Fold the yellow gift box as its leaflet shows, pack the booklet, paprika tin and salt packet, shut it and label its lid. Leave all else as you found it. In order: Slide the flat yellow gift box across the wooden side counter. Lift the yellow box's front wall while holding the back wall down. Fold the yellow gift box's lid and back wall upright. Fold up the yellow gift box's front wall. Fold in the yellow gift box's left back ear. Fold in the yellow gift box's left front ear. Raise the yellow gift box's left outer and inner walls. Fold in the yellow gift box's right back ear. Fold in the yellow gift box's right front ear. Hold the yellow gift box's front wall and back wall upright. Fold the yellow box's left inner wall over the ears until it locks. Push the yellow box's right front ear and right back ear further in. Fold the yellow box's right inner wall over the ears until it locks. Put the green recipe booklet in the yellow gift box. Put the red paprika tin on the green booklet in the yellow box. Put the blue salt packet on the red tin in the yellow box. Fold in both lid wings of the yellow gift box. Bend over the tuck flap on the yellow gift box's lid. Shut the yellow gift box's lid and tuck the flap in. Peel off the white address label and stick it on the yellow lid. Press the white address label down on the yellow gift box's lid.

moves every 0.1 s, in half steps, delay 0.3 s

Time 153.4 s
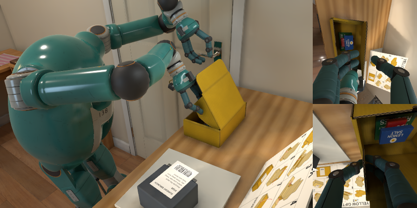C531 R528626444545581463567496574000t500492644i512506645m488507646e479571395 L534589473549579462561438451026t500522645i512479646m488479646e507579562

hold
R501504498 L503502497500502500500 B500499502
R502504494500502500500 L504502495500504500500 B499497506
R501502490500504500500 L505500491500504500500 B498495510
R500502487500506500500 L505500487500504500500 B498494514
R501502485500508500500 L508500484500506500500 B498492516
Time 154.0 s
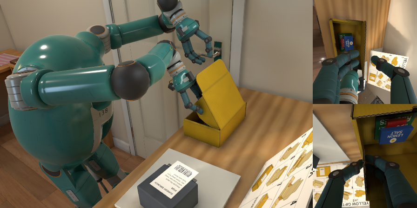C531 R528626444546581463567496575000t500492644i512506645m488507646e479571395 L534589473549579462561438451026t500522645i512479646m488479646e506579561

R503502486500508500500 L510500484500508500500 B498491518
R501502484500508500500 L508500482500508500500 B497491520
R502502482500508500500 L509500480500508500500 B497490521
R501502484500508500500 L508500482498508499500 B497490521
R501502484500508500500 L510500482498508499500 B498490521
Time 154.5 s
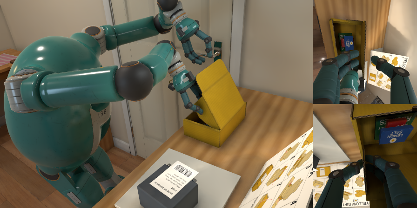C531 R528626444546581463567496574000t500492644i512506645m488507646e482571394 L534589473549579462561438451026t500522645i512479646m488479646e499580561

R501502485500508500500 L510500484500508500500 B498491520
R503502486500508500500 L510500484499508502500 B498492518
R502502488498506499500 L506500487500506500500 B498493515
R501504490498506499500 L505500491500504500500 B498494512
R500504494500504500500 L504500493500504500500 B498496509
